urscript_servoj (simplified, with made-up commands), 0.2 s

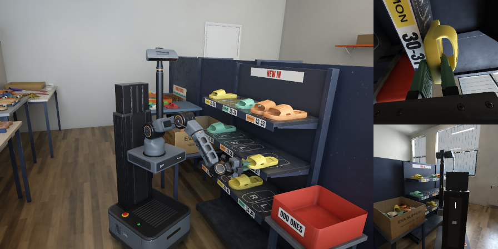R joints 6 59 77 105 76 -48, 685 115 798, 45 89 -1, 1 0 100, 17. Torso joints 326. Base. Camera 1208 -1053 1375, -61 74 -27, 77 64 3
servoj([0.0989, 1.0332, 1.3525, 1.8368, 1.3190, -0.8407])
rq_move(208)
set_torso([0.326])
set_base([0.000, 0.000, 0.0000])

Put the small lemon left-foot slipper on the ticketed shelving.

servoj([0.0837, 1.0509, 1.3280, 1.8408, 1.3005, -0.8357])
rq_move(130)
set_base([0.000, 0.000, -0.0006])
